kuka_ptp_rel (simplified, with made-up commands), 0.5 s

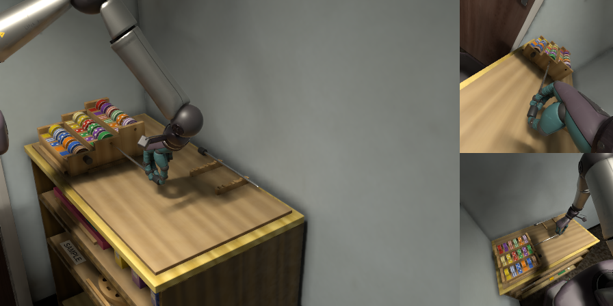R joints 21 66 -16 82 -129 -71 23, 475 -143 78, 0 5 -100, -4 100 5, 20, tips 14 27 124, 25 62 126, 6 62 125, -10 43 56, -21 39 54. Torso joints 720. Base. Camera -114 -1224 784, 54 70 -46, 79 -61 0

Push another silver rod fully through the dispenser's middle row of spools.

PTP_REL {A1 -3.84, A2 -4.08, A3 0.15, A4 7.11, A5 2.09, A6 5.35, A7 0.64}
GRIP(5.1)
